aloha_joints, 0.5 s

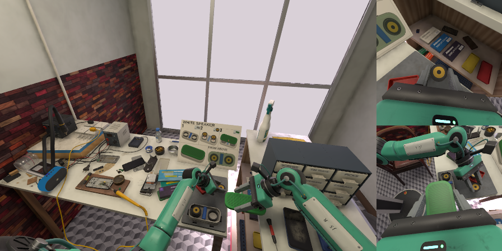R joints 50 18 -56 87 -96 77 -53, 575 57 238, -18 66 -73, 97 26 0, 71. L joints 21 2 1 77 -142 65 -52, 719 158 91, 54 -53 -65, -71 -71 -1, 43. Torso joints 778. Base. Camera 137 42 812, 76 40 -52, 46 -89 0
[0.372, 0.030, 0.012, 1.351, -2.474, 1.127, -0.909, 0.39, 0.872, 0.313, -0.973, 1.517, -1.678, 1.336, -0.924, 0.65, 0.778, 0.000, 0.000, 0.000]

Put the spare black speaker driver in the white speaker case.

[0.110, 0.047, 0.033, 1.682, -2.461, 1.197, -0.876, 0.30, 0.872, 0.313, -0.974, 1.515, -1.679, 1.336, -0.925, 0.56, 0.779, 0.000, 0.000, 0.000]
